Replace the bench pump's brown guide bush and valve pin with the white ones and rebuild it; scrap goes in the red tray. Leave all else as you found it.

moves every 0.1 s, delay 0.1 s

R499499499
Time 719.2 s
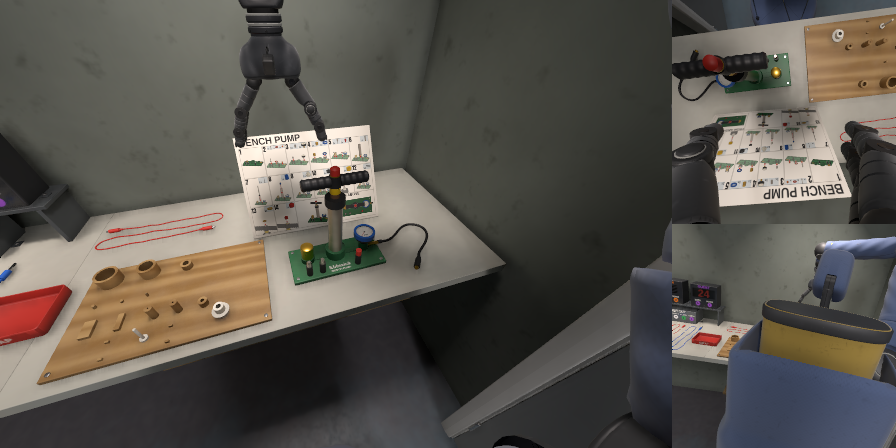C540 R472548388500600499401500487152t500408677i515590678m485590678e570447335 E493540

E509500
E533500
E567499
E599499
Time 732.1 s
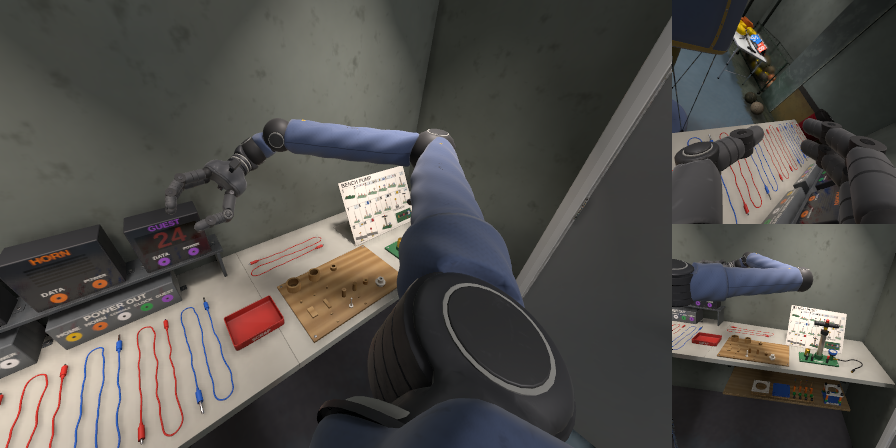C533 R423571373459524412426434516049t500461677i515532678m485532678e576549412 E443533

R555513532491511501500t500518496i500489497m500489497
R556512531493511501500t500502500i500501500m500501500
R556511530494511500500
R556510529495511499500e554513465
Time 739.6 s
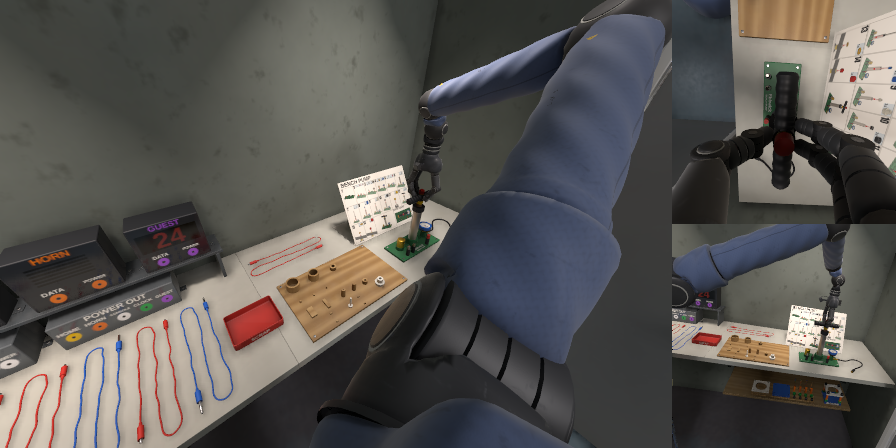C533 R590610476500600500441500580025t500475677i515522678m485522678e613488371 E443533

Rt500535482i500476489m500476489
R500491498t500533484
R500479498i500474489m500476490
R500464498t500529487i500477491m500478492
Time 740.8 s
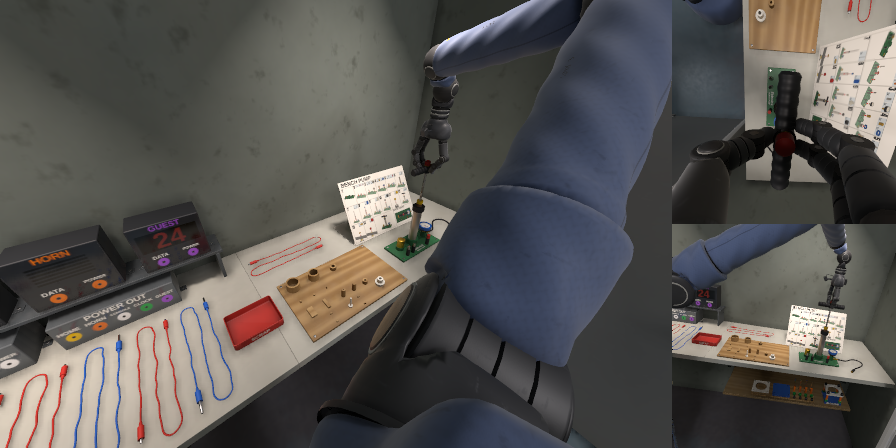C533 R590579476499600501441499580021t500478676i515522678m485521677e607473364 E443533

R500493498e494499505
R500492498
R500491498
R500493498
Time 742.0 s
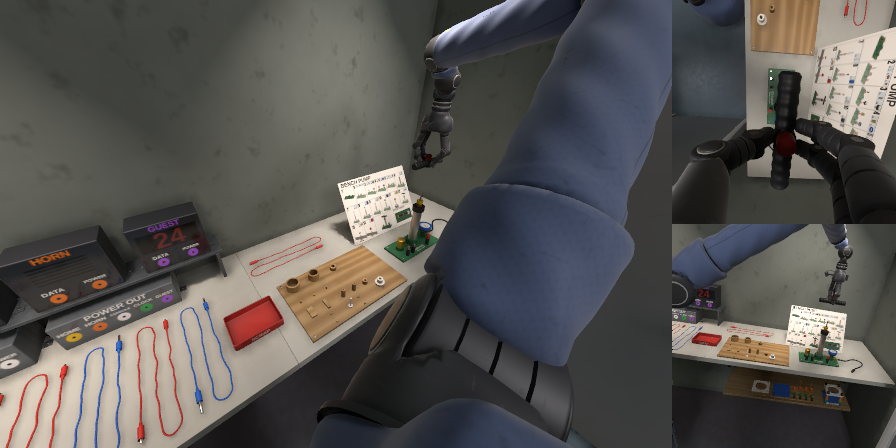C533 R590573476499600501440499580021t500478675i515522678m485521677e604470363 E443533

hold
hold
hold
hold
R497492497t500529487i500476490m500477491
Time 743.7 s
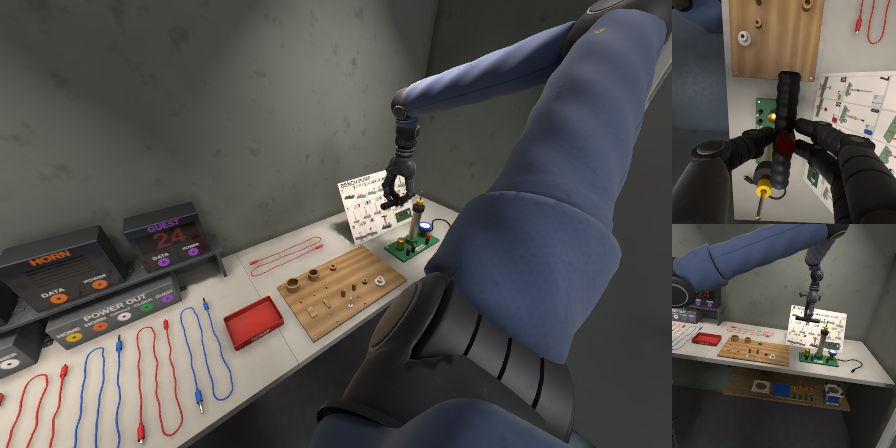C533 R559614463501600500440500580022t500477676i515522678m485522678e612489372 E443533

R473539487
R474538487
R474539487
R474540487e493527520
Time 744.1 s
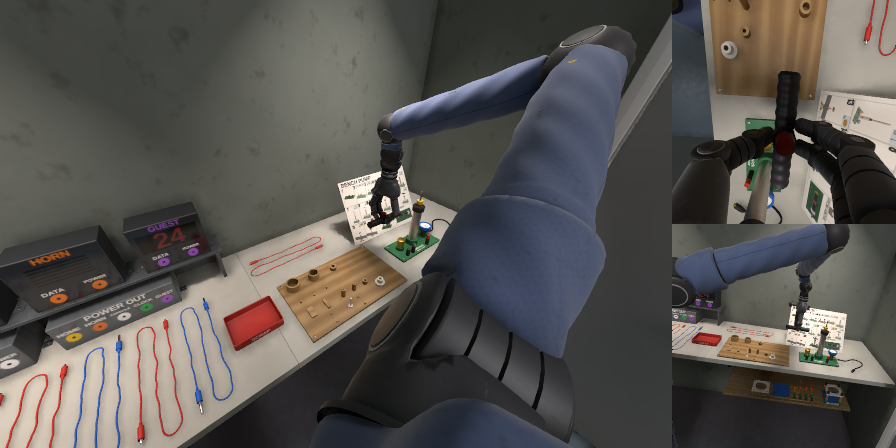C533 R548632458501600500440501580022t500477676i515522678m485522678e612500380 E443533

R475540489
R479542490
R483543491
R490542494
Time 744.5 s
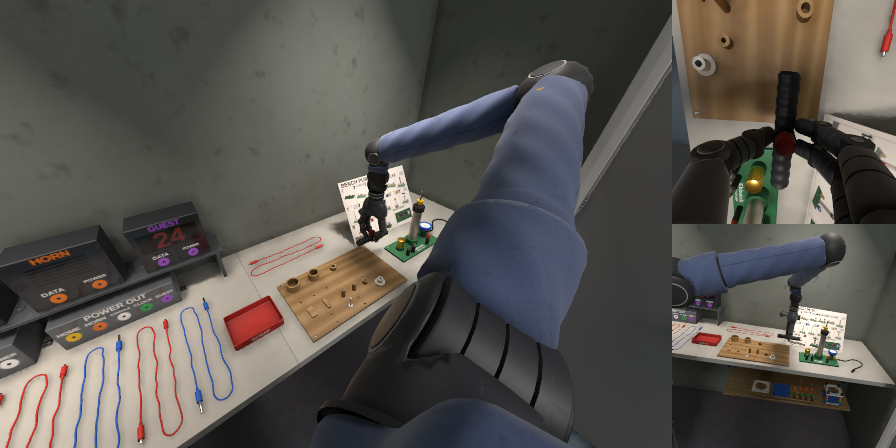C533 R538652454501600500440501580022t500477676i515522678m485522678e609512388 E443533

R496539497
R499529498
R500517499
R501509498
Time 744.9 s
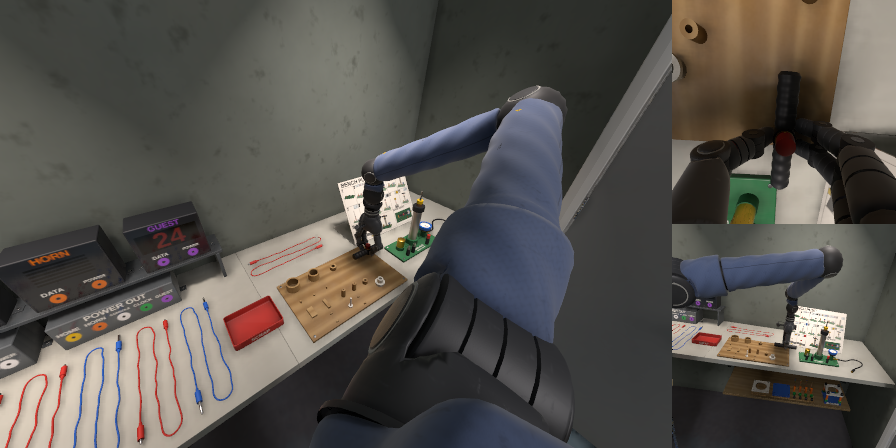C533 R537666453500600500440501580022t500477676i515522678m485522678e607520392 E443533

R500505498
R500502499
hold
hold
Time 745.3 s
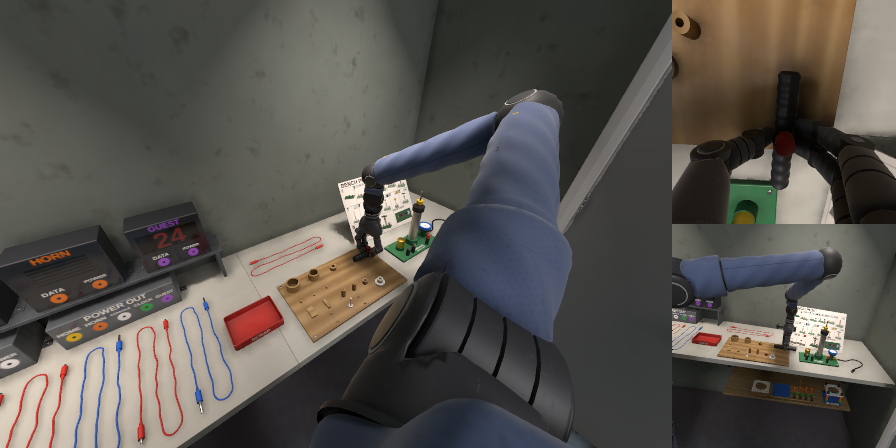C533 R537667453500600500440500580023t500477676i515522678m485522678e607521392 E443533

Rt500507498i500494498m500495498
Rt500501500i500500501m500500501
Rt500499500i500502500m500502500
Rt500497500i500503500m500503500
Rt500496500i500504500m500504500
Rt500491500i500508500m500508500
Rt500490500i500509500
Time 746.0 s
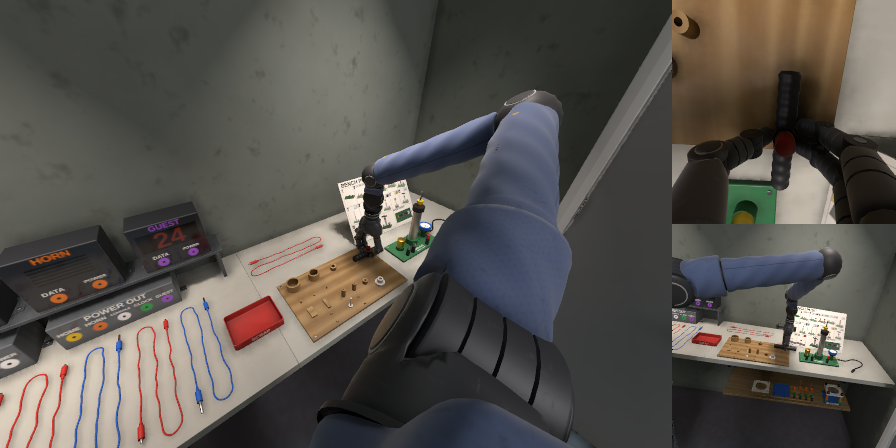C533 R537668453500600500440500580029t500474676i515526678m485526678e607521392 E443533

Rt500489501i500509500m500507500
Rt500492501i500507500m500506500
Rt500494501
R500495498t500497501i500501501m500502501
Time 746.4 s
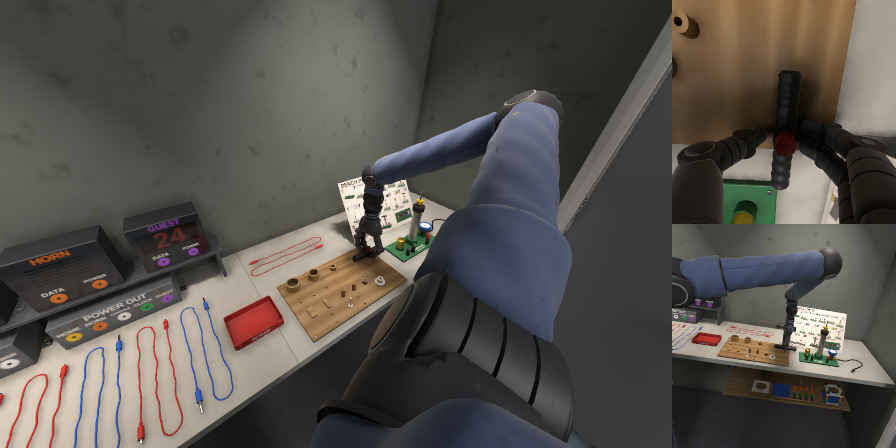C533 R537668453500600500440500580045t500466676i515534678m485533678e607521392 E443533

R500487498t500504500i500496500m500496500
R500480498t500512497i500491498m500490498
R500479496t500517496i500488497m500487497
R501484495t500499501i500500501m500502501
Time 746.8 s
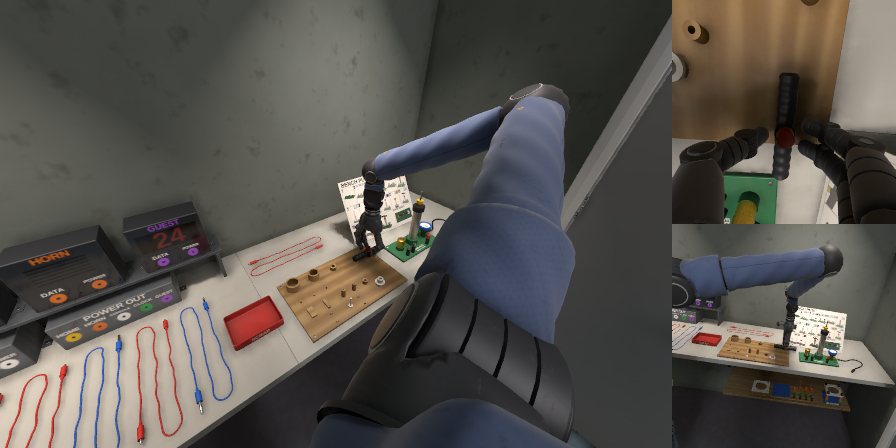C533 R537661453500600500440500580030t500474674i515528676m485526676e608517390 E443533

Ri500504502m500506502
hold
Rm500503500
hold
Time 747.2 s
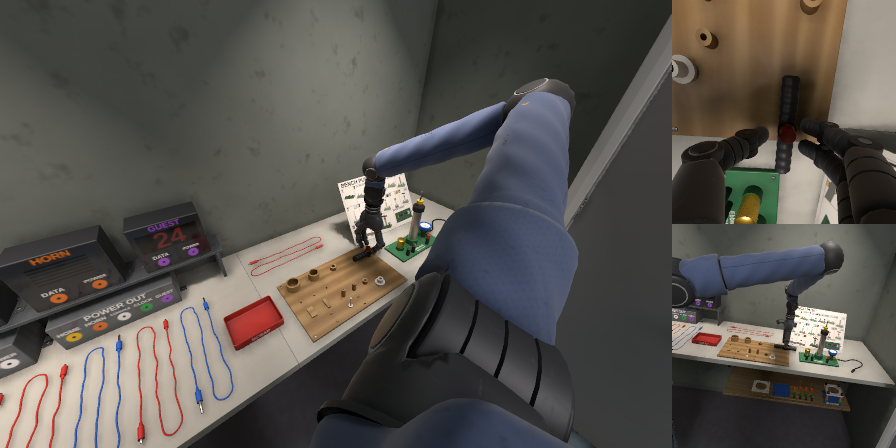C533 R537660452500600500440500580041t500468677i515531678m485531678e608516390 E443533

Rt500506500i500495500m500494500
Rt500506500m500495500
Rt500506500i500495500m500495500
R500498499t500506500i500495500m500495500
Rt500506500i500495500m500495500
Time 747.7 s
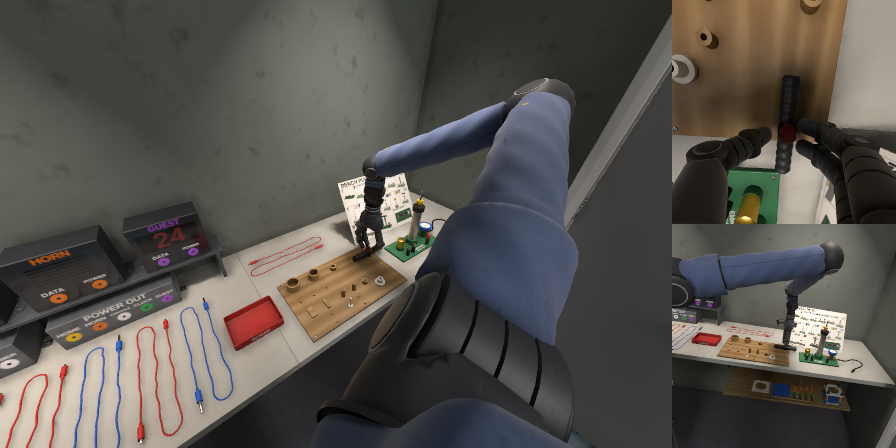C533 R537660452500600500440500580030t500474677i515526678m485526678e608516390 E443533

Rt500506500i500495500m500495500
Rt500506500i500495500m500495500
Rt500506500i500495500m500495500
Rt500506500i500495500m500495500
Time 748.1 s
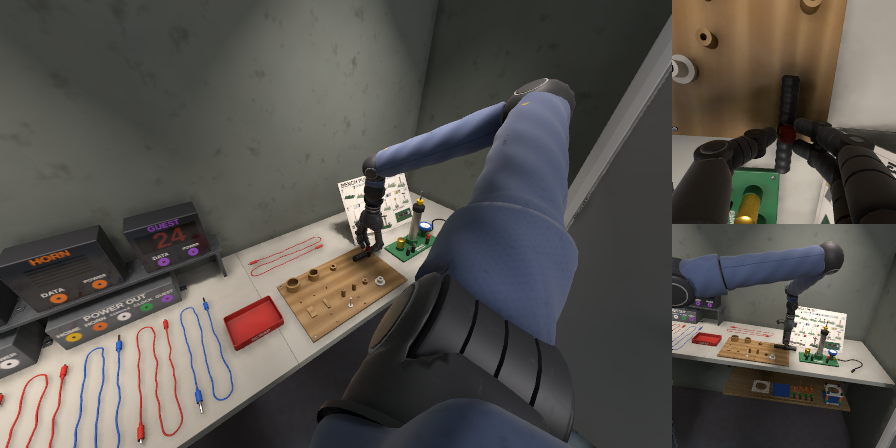C533 R537660452500600500440500580017t500481677i515521678m485520678e608516390 E443533

Rt500506500i500495500m500495500
Rt500500499i500494500m500500499
Rt500503498i500498499m500497499
Rt500506497i500496498m500495498
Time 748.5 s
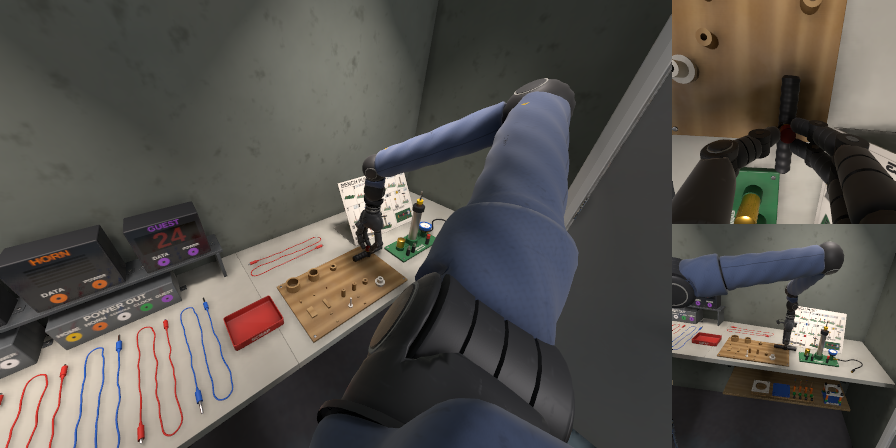C533 R537660452500600500440500580012t500483677i515517679m485519678e608516390 E443533

Ri500498498
R500494499t500506498m500497499
R500486499
R500481498i500497499
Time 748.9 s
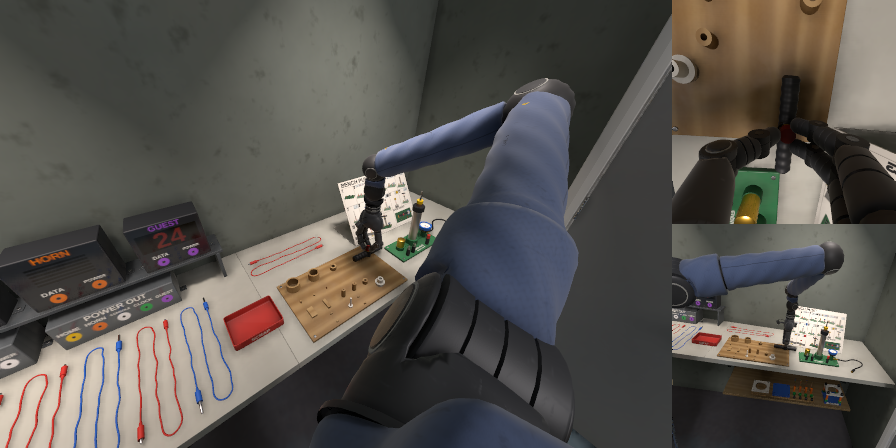C533 R537658452500600500440500580011t500484677i515518678m485518678e608515389 E443533

R500481498m500496499
R500486498
Ri500496499
hold
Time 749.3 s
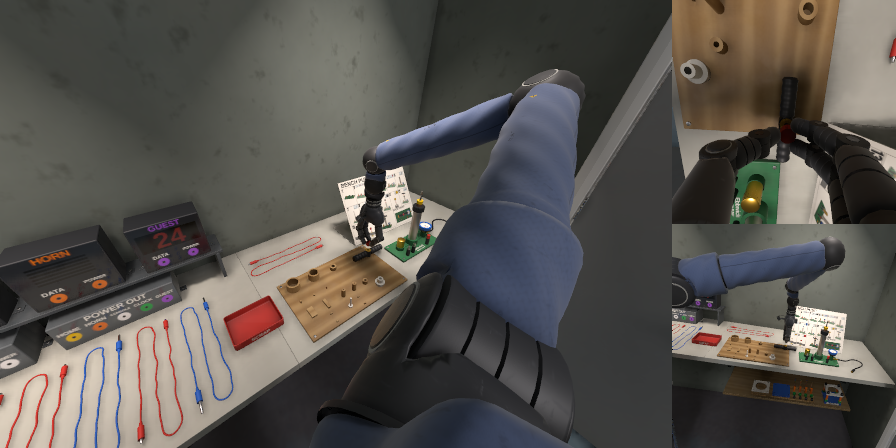C533 R537652452500600500440500580011t500485676i515518678m485518678e609512388 E443533

hold
hold
R506494491m500495498
R513490481
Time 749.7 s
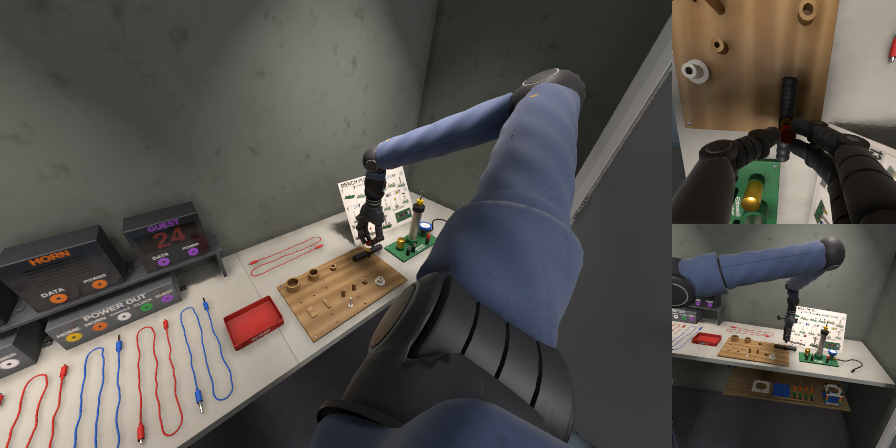C533 R538652452500600500440500580011t500485676i515518678m485518678e610511386 E443533

R521488471
R526491464
R528499462t500506498i500495498
R527510464
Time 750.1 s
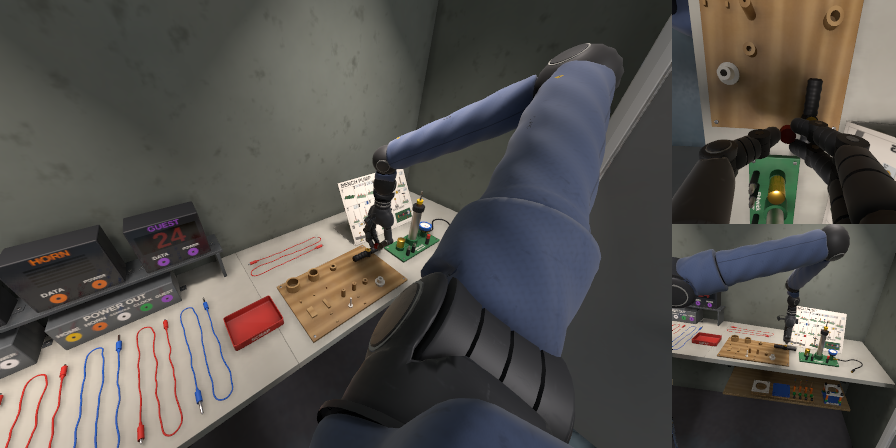C533 R547649439500600501440500580011t500484677i515518678m485518678e615499376 E443533

R521523470
R515533479
R508532489
R502526496
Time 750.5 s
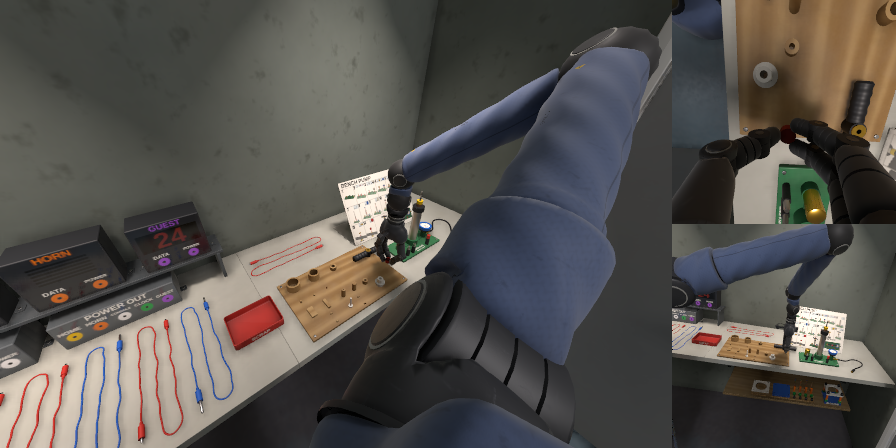C533 R556660428500600500440500580011t500484677i515517678m485518678e617500375 E443533

R500517498
R500509499
hold
hold
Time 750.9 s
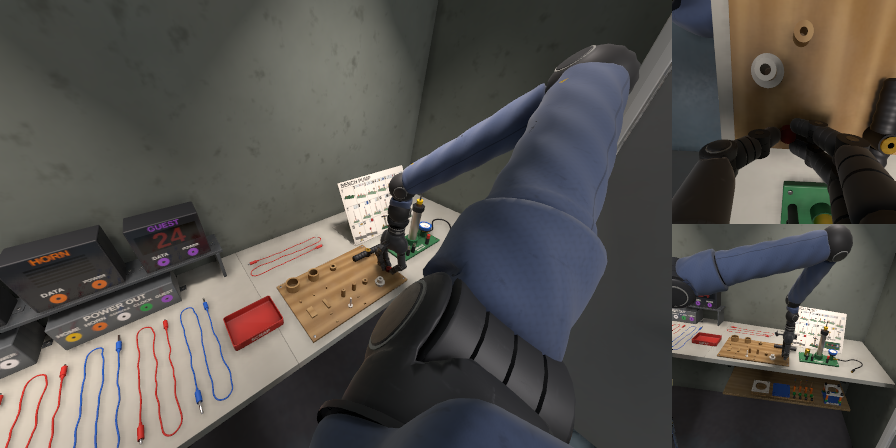C533 R556667428500600500440500580011t500484677i515517678m485518678e617503377 E443533

R500500499
hold
Rt500504498i500497499m500496499
Rt500501500i500499500m500499500
R500499499t500499500i500501500m500501500
Rt500498500i500502500m500502500
Rt500496500i500503500m500503500
Rt500495500i500504500m500504500
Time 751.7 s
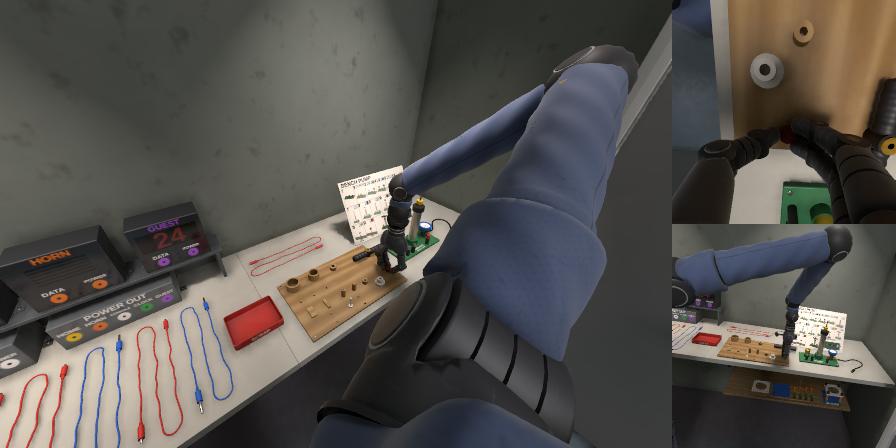C533 R556667428500600500440500580014t500483676i515519678m485520678e617503378 E443533

Rt500485500i500512500m500512500
Rt500484500i500510500m500510500
Rt500484500
Rt500490500
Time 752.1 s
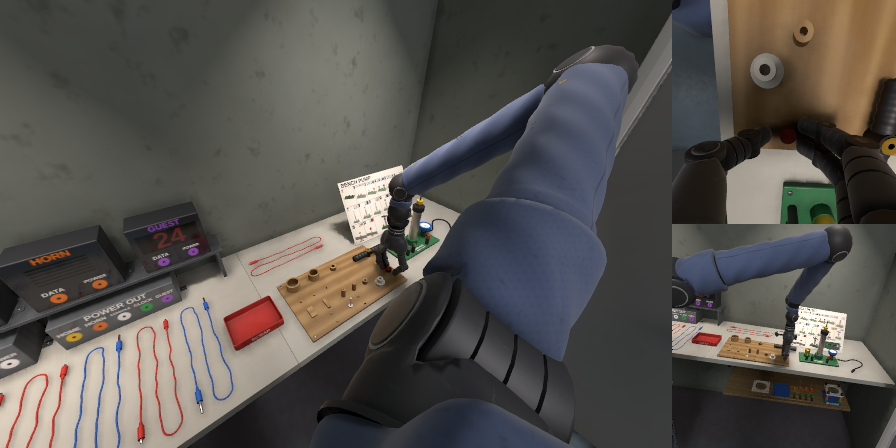C533 R556667428500600500440500580039t500468676i515529678m485530678e617503377 E443533

Rt500498500i500500501m500499500
Rt500504500i500498500m500498500
R500497499t500509499i500496499m500495499
R500488499i500496499
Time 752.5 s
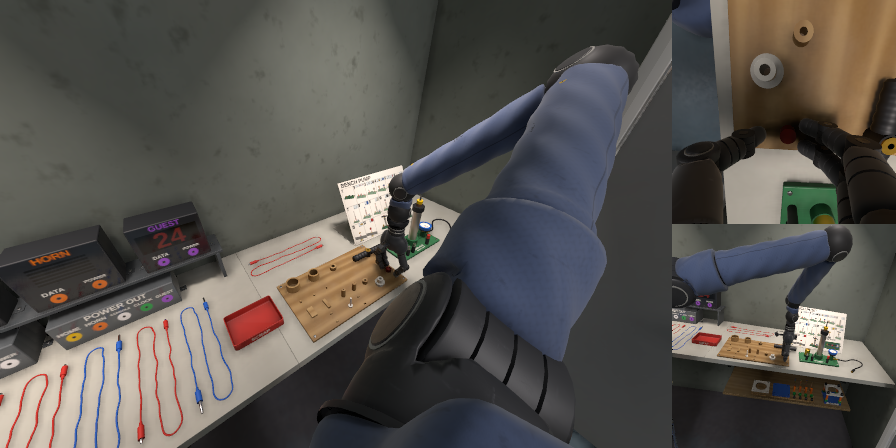C533 R556667428500600500440500580038t500468676i515528678m485528678e617503377 E443533

R500476500t500506499i500496499m500496499
R502465505t500499501i500502501m500502501
R506458512m500503501
R508456520
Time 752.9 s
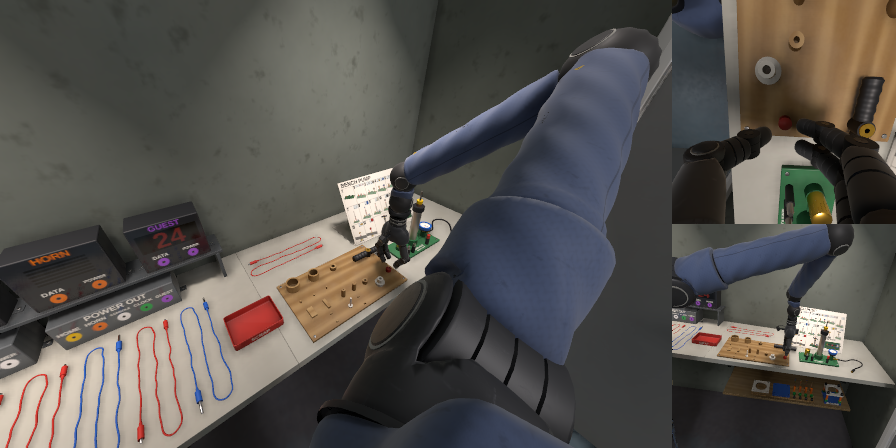C533 R557654431500600500440500580033t500471676i515527678m485527678e618496372 E443533

R509458525
R511459527
R511459527
R510458527
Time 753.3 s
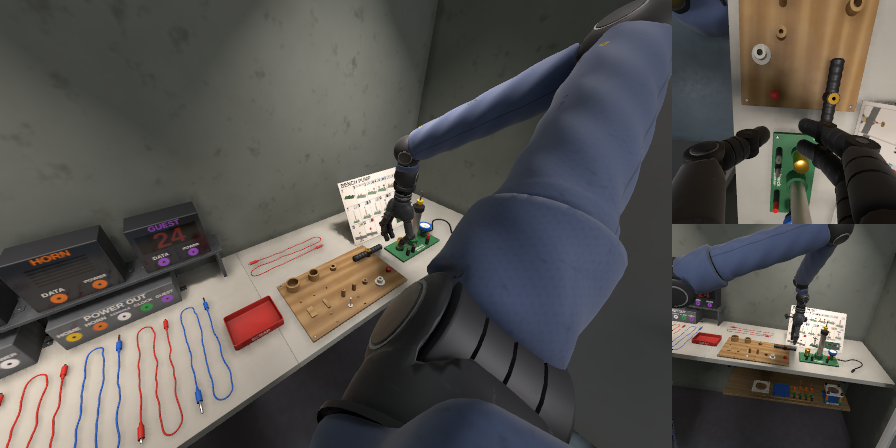C533 R561636443500600500440500580036t500470676i515528678m485528678e617488367 E443533

R510458527
R511459527e489487501
R514460527
R516461527
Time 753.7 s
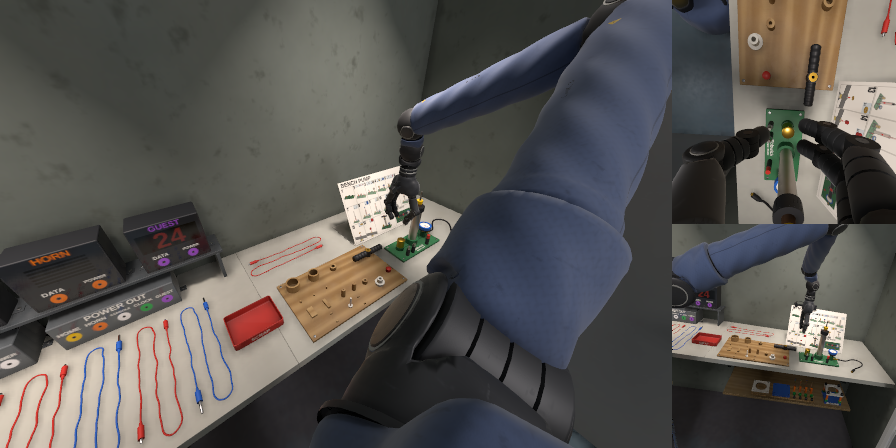C533 R566618456500600500440500580036t500470676i515528678m485528678e613482366 E443533

R520463527
R524466527
R529470525
R533476523
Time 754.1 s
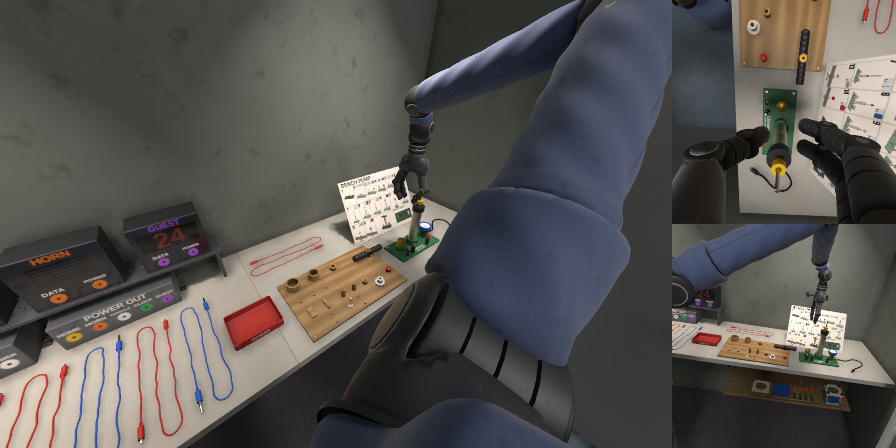C533 R577603468500600500440500580036t500470676i515528678m485528678e609477366 E443533

R536483520
R531490514e493502508
R523496507e495503507
R512498502
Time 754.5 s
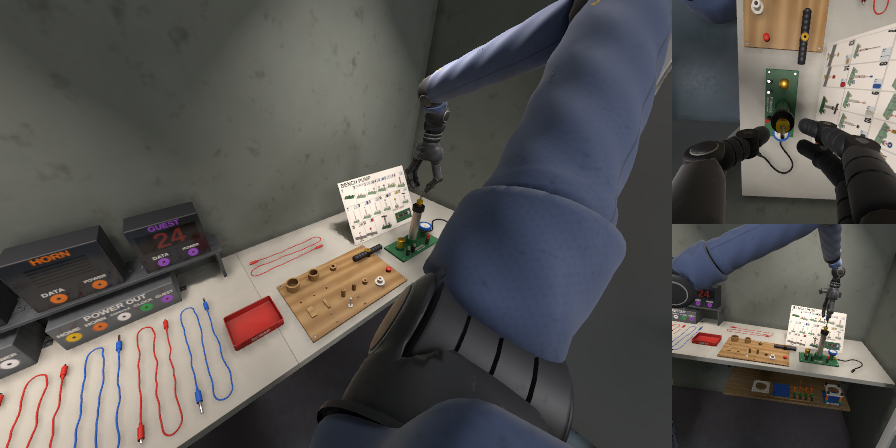C533 R590599475500600500440500580036t500470676i515528678m485528678e606476367 E443533

hold
hold
hold
R500507499
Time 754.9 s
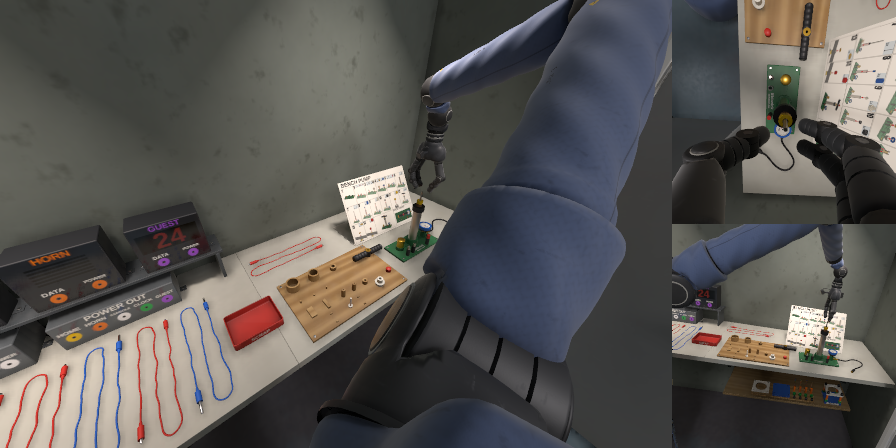C533 R591599476500600500440500580036t500470676i515528678m485528678e606476367 E443533

R500517499
R501525499
R501527499
R501523499
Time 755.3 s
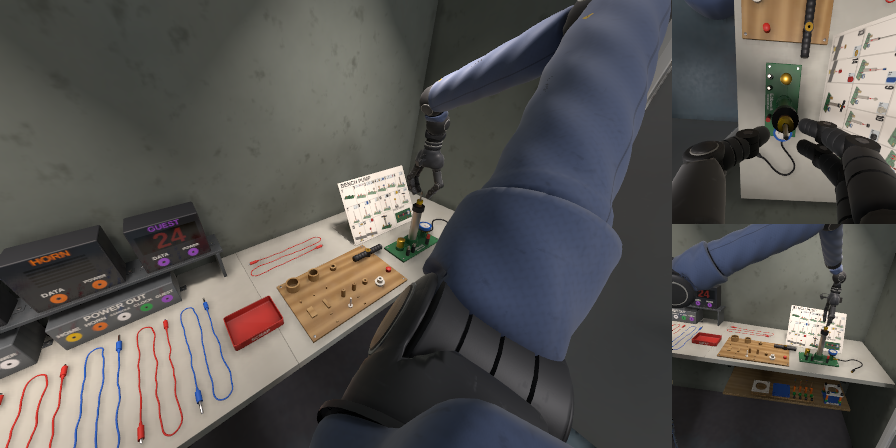C533 R591609476500600500440500580036t500470676i515528678m485528678e608482370 E443533

R501517498
R500507498
hold
hold
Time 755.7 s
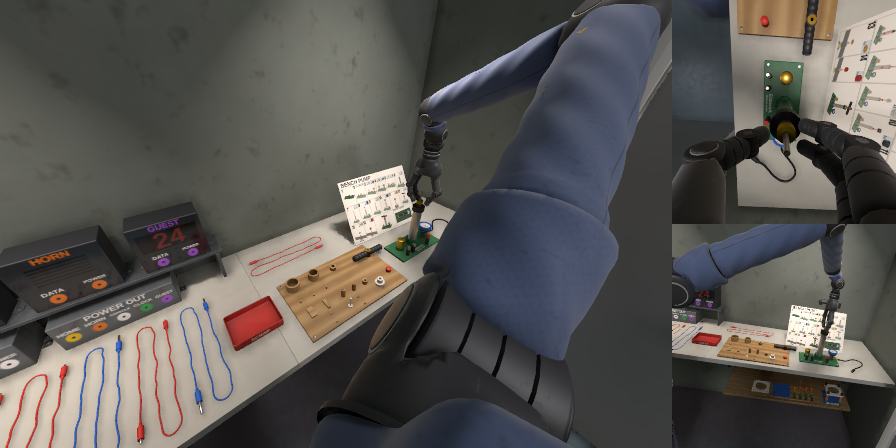C533 R591615476500600500440500580036t500470676i515528678m485528678e609484371 E443533

hold
Rt500504500i500495500m500496500
Rt500505500m500495500
Ri500494500m500495500
Rt500505500i500494500m500495500
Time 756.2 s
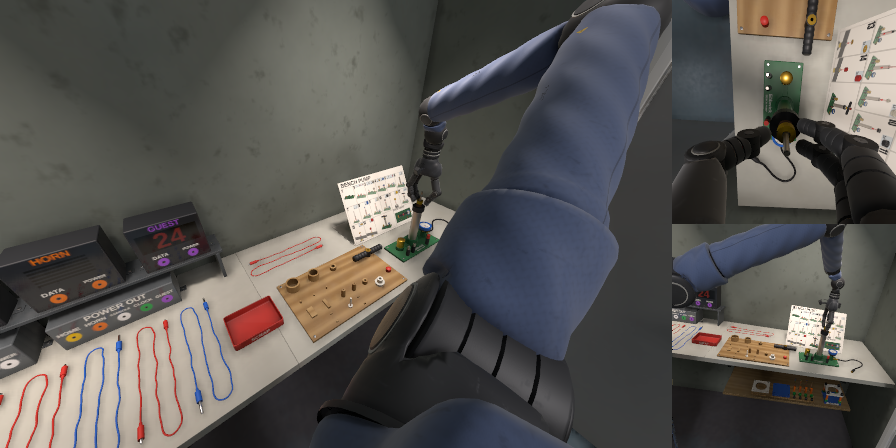C533 R591614476500600500440500580028t500474676i515524678m485525678e610485371 E443533

Rt500505500i500494500m500495500
Ri500494500m500495500
Rt500505500i500494500m500495500
Rt500499500i500499500m500495500
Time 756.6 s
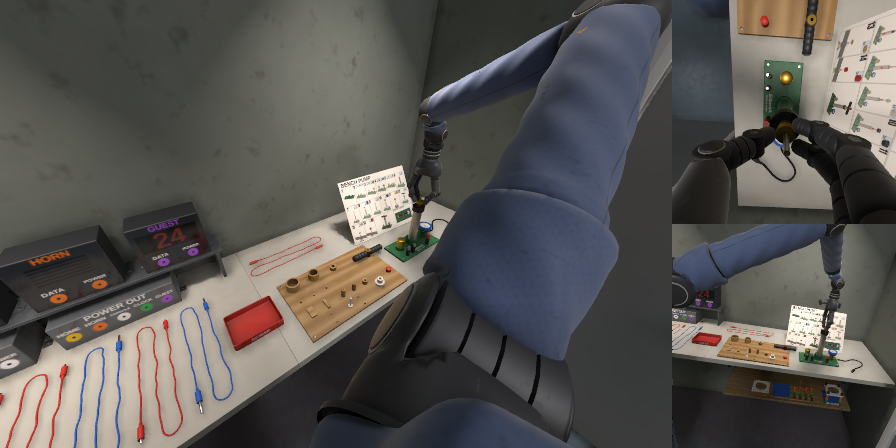C533 R591614476500600500440500580018t500478677i515519679m485520678e610485371 E443533

Rt500499500m500495500
Ri500500499m500495500
Rt500501500i500498499m500499500
Rt500505499i500495499m500499499
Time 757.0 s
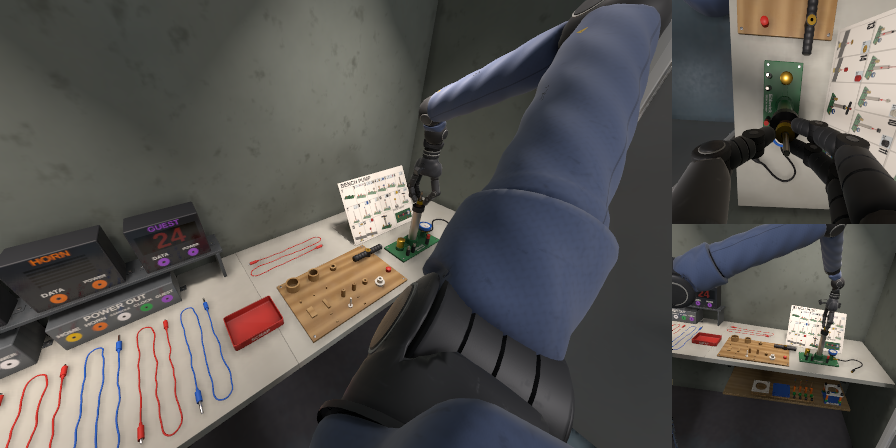C533 R591614476500600500440500580017t500477677i515518678m485515679e610485371 E443533

Rt500508497i500493498m500497498
Ri500495498
R500497498t500506498i500495498m500496499
R500489498i500494498
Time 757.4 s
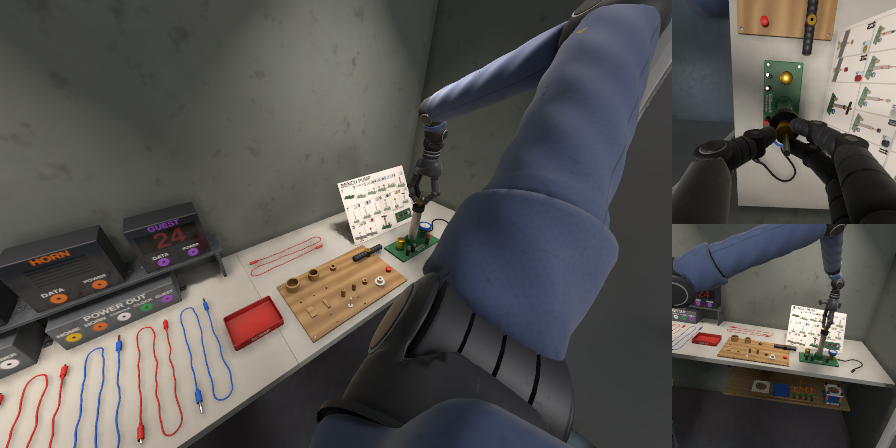C533 R591614476500600500440500580014t500480676i515517678m485515678e610484371 E443533

R500479498
R500470498
R500466498e490487498
R501471498e489489500
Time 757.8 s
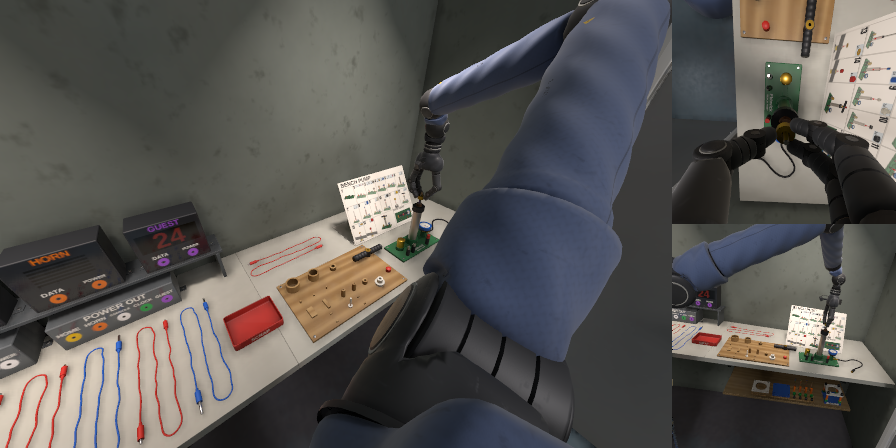C533 R591605476500600500440500580014t500479676i515517678m485515678e607478368 E443533

R500478499
R500488499
hold
hold
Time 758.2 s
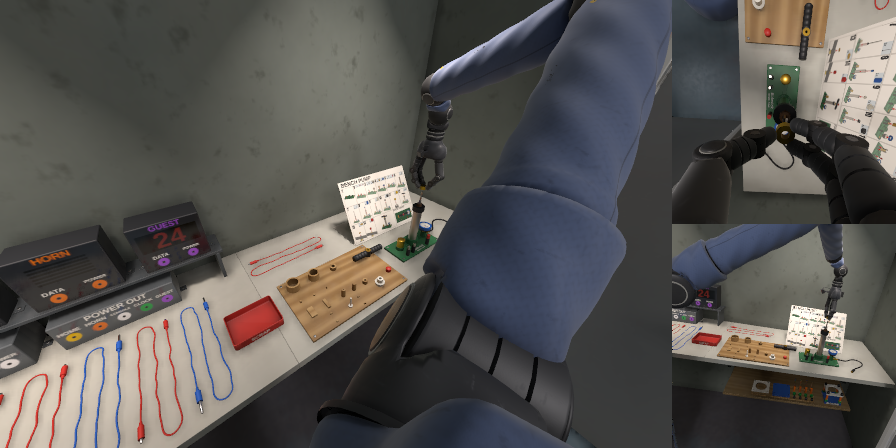C533 R591597476500600500440500580014t500479676i515517678m485515678e606475367 E443533

hold
R493499489
R484500478
R477505469
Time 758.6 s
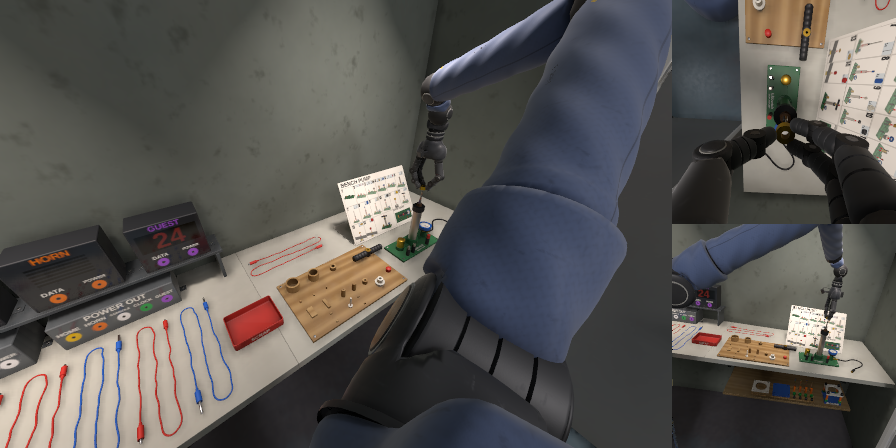C533 R589598473500600500440500580014t500479676i515517678m485515678e608475364 E443533

R473512464
R472521464500500500500
R472527465t500506498m500496498e512510498
R474531467i500495499e510512501
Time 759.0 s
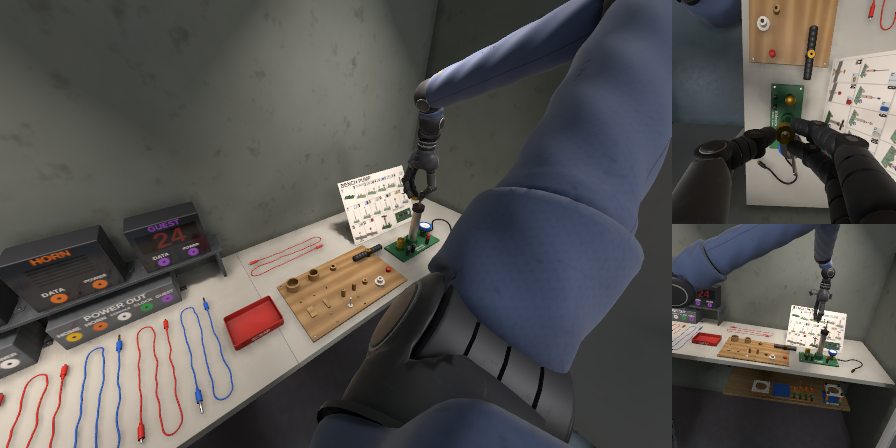C533 R577605458501600501441500580014t500479676i515517678m485515678e614476360 E443533

R475532468e509515504
R476534469t500505498m500497499e509518507
R477536470e507519510
R478537472t500506498i500494498e505520512
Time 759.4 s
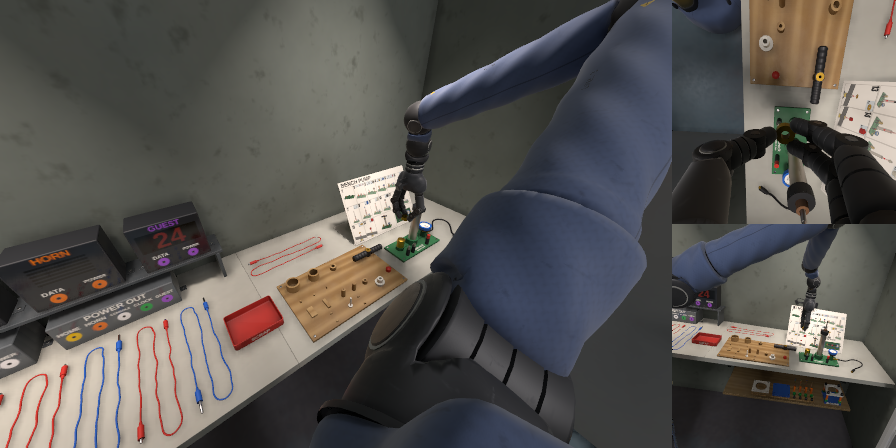C533 R566621444501600501440500580014t500479676i515517679m485515678e618482361 E443533

R478538472t500505499e503521514
R479538472e502521515
R478538473e501522517
R479538473t500506498
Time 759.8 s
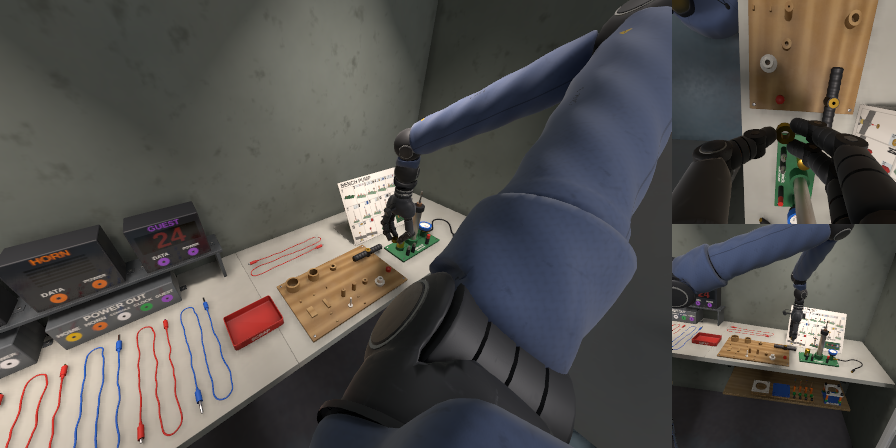C533 R557638433501600500440500580014t500479677i515517679m485515678e619490367 E443533

R480539474i500495498
R485541480
R491542488t500505498
R496535494t500506498i500494498
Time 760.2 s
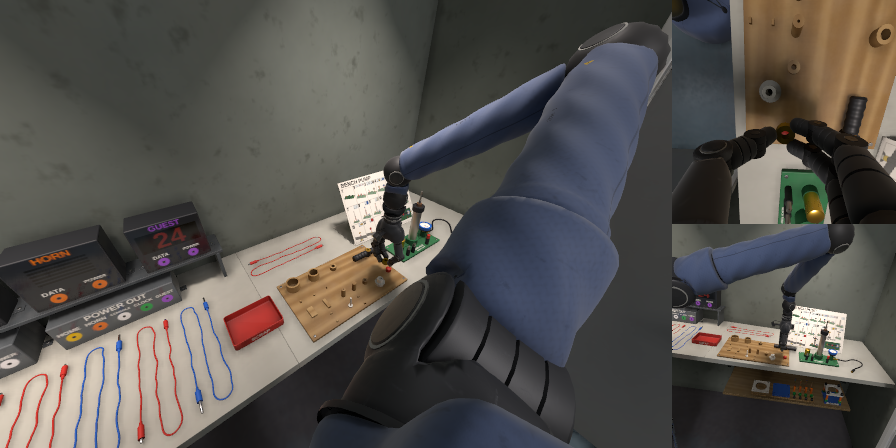C533 R550657423501600500440500580014t500479677i515517679m485515678e617501376 E443533

R499525497t500507498i500493498m500496499
R500514498t500508497m500495498
R500508498t500506498i500494498m500496499
hold
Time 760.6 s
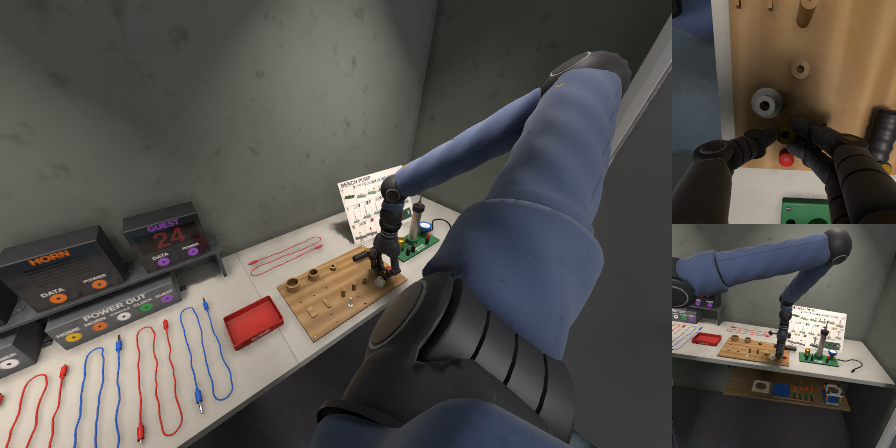C533 R549667422501600500440500580014t500480676i515517678m485515678e616506379 E443533

hold
R500503499t500507498m500495498
Ri500493498
Rt500505498i500495498m500496498
R500502499t500502500i500498500m500499500
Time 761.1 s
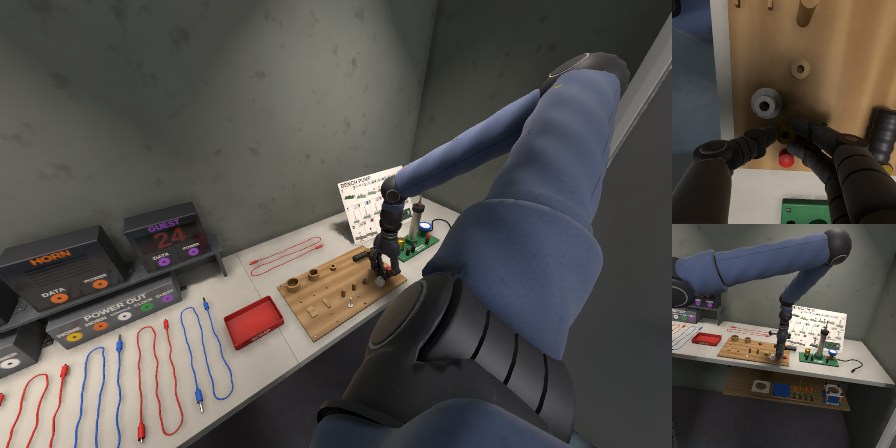C533 R549667423500600500440500580014t500479676i515517678m485515678e616506379 E443533

R500501499t500499500i500501500m500501500
R500500499t500498500i500502500m500503500
R500499499t500496500i500504500m500504500
R500491498t500495500i500505500m500505500
R501480499501501500500t500486500i500515500m500517500
R503466505501503500500t500480500i500521500m500522500
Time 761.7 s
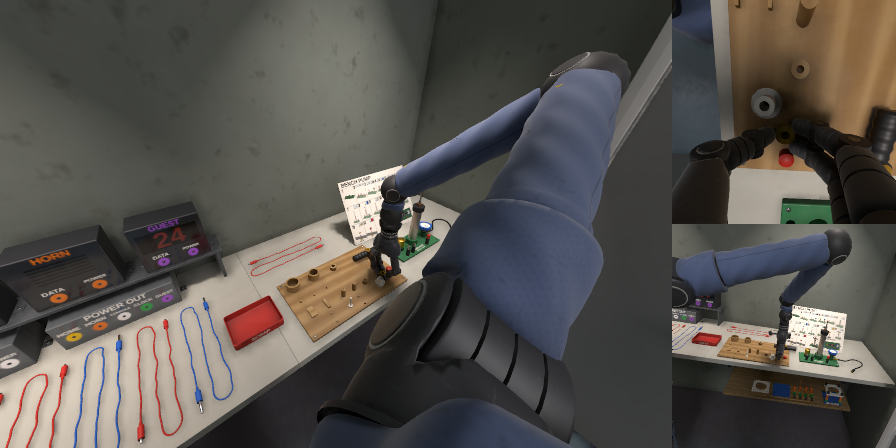C533 R549665422501600500441500580022t500475676i515521678m485519678e617503377 E443533

R506458512500505500500t500485500
R509457519500508500500i500511500
R511459524500510500500
R513460527500511500500
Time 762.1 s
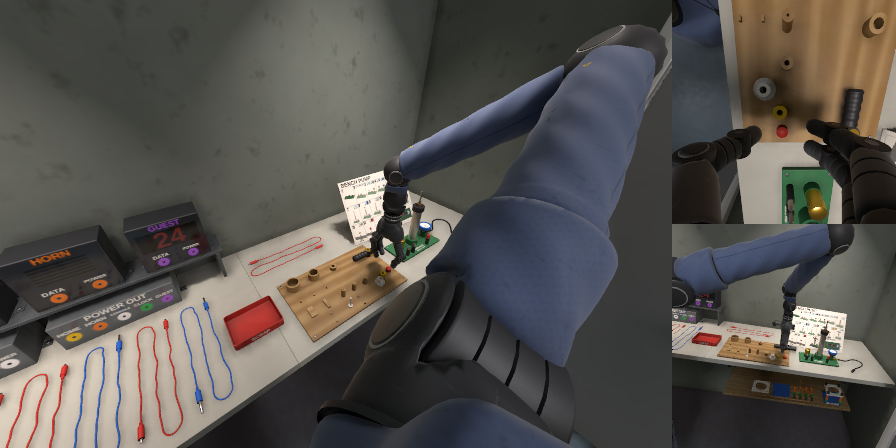C533 R552648429501600501449500586059t500459676i515540678m485539678e619495371 E443533

R512459527500511500500
R512459526500511500500
R512459525500511500500
R513460525500511500500
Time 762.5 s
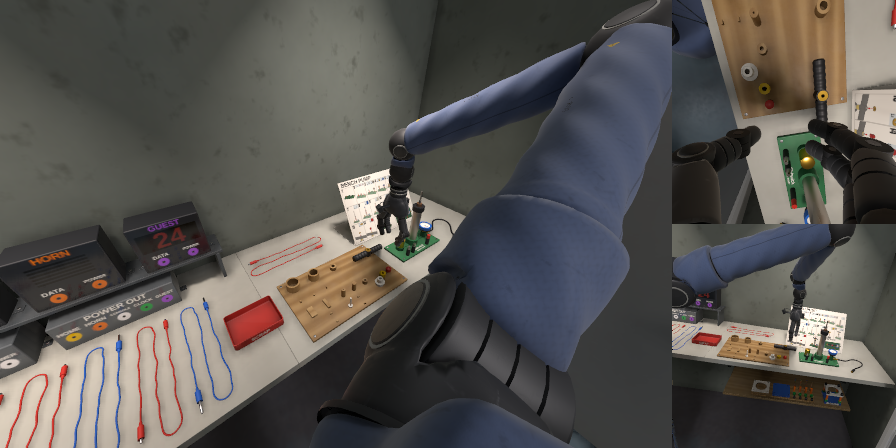C533 R557631441500600500464500593060t500458676i515541678m485540678e619489366 E443533

R513460526500511500500
R514461526500511500500
R517463526500511500500
R521465527500510500500
